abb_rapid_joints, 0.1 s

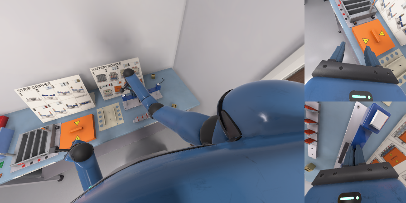R joints -12 39 66 0 -105 68, 641 -100 122, 0 0 -100, 83 56 0, 9. L joints 0 -23 142 -37 -87 -134, 364 353 180, 43 61 -67, 82 -57 0, 59. Torso joints 745. Base. Camera 94 -28 809, 51 -23 -83, -41 -91 0
T_ROB_R: MoveAbsJ [-11.6,39.0,65.6,0.1,-104.7,67.7], vmax, fine, tool0;
T_ROB_R: g_MoveTo 8.8;
T_ROB_L: MoveAbsJ [0.3,-23.0,141.5,-37.3,-86.7,-133.9], vmax, fine, tool0;
T_ROB_L: g_MoveTo 59.0;
Set_torso [745.5];
Set_base [0.0,0.0,0.0];

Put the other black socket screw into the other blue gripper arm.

T_ROB_R: MoveAbsJ [-11.4,39.0,65.2,0.1,-104.3,94.2], vmax, fine, tool0;
T_ROB_R: g_MoveTo 0.0;
T_ROB_L: MoveAbsJ [0.1,-22.9,141.5,-37.4,-86.9,-133.8], vmax, fine, tool0;
